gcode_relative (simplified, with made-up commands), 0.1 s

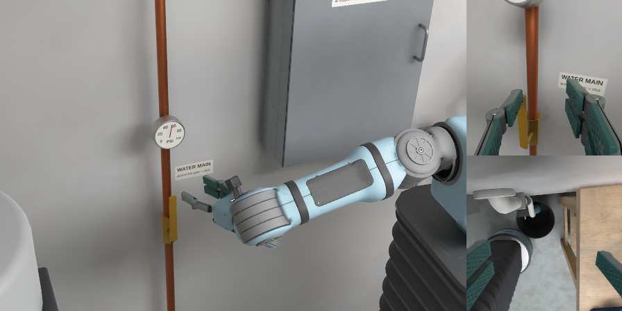R 521 -387 1126, 0 0 -100, 0 -100 0, 120. L 381 515 1112, 90 43 -12, 43 -90 4, 55. Camera -871 831 2004, 81 -26 -52, -29 -96 2

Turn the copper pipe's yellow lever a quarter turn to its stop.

T1 G91 G1 X0.0 Y0.0 Z0.0 A0.0 B0.0 C0.0 S120.0
T2 G91 G1 X-4.3 Y9.9 Z-9.8 A0.1 B-0.2 C-3.4 S54.7
